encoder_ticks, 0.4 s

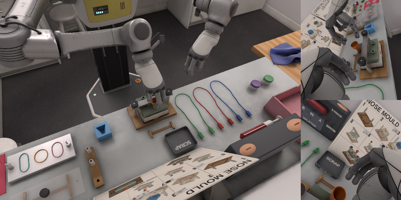R joints 87 41 -83 118 51 -84 100, 626 -3 155, 0 0 -100, 100 1 0, 42, tips 14 22 134, 26 80 135, 7 80 135, -11 44 71. L joints 43 56 -24 126 80 -81 5, 567 194 174, 0 0 -100, -51 86 0, 39, tips 14 -23 134, 25 -79 135, 6 -78 135, -11 -44 71. Torso joints 678. Base. Camera 1002 -200 716, -53 26 -81, 42 91 1
3033,2513,1102,3392,2631,1094,3182,42,14,22,134,26,80,135,7,80,135,-11,44,71,2536,2689,1772,3487,2957,1128,2107,39,14,-23,134,25,-79,135,6,-78,135,-11,-44,71,678,0,0,2048

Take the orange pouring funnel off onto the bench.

3005,2488,1085,3381,2592,1097,3199,29,15,29,134,25,73,135,7,72,135,-11,44,70,2536,2689,1773,3487,2957,1128,2107,39,14,-23,134,25,-78,136,6,-79,135,-11,-44,71,679,0,0,2048
